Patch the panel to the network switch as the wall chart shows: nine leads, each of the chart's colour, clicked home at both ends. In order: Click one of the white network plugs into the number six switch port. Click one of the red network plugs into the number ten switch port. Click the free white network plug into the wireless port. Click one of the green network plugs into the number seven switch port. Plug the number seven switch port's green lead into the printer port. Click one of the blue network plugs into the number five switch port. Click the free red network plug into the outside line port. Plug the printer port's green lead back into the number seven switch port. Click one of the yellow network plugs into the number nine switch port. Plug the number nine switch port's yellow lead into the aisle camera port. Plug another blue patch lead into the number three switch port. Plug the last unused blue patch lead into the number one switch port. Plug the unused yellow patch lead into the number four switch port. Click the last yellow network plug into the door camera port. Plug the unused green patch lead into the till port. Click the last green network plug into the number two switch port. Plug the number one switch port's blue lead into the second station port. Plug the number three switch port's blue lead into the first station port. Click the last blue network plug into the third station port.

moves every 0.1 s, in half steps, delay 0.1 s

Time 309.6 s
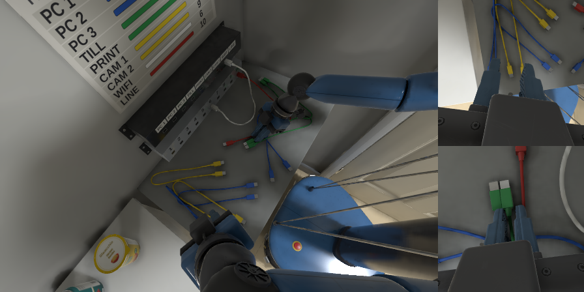C563 R512660334448583479461500592014e613588319 L480602259471587539580500560028e568587228

hold
hold
hold
hold
R503502493
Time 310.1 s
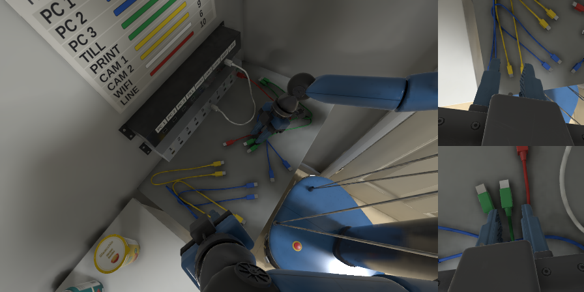C563 R512660334449583479461500592028e613588319 L480602259471587539580500560028e568587228

R505500487
R506500489
hold
hold
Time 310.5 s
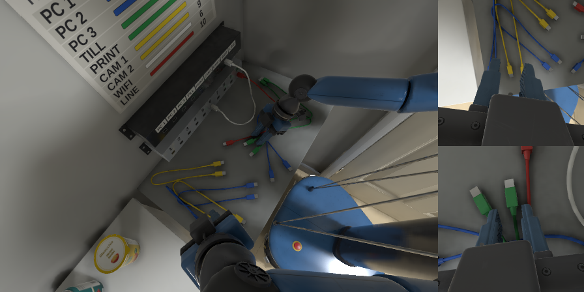C563 R513660333449583479461500592028e614588318 L480602259471587539580500560028e568587228

hold
R485500499497500505500
R473502498495500507500
R471502496
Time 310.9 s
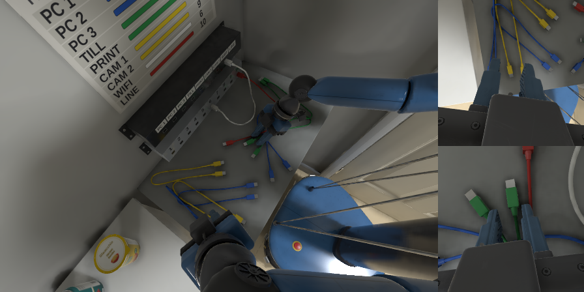C563 R512660332447582478461500592028e614588319 L480602259471587539580500560028e568587228

R474504493499500504500
R485504495
hold
R498500500500500500472
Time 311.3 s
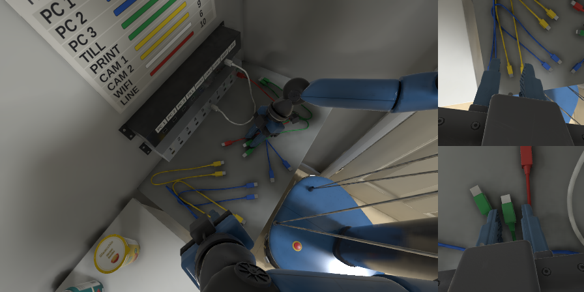C563 R507661331445580477461500592028e610588320 L480602259471587539580500560028e568587228

hold
R500502500
hold
hold
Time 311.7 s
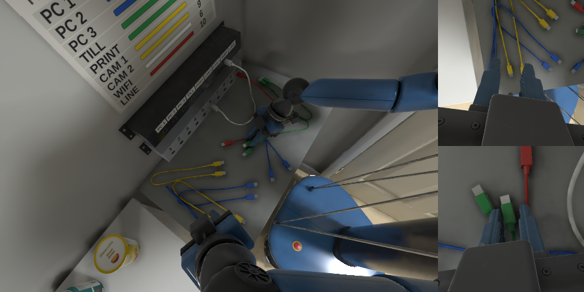C563 R506661331445580477461500592016e610588320 L480602259471587539580500560028e568587228

hold
hold
hold
R500500500500500500510
R500500500500500500507
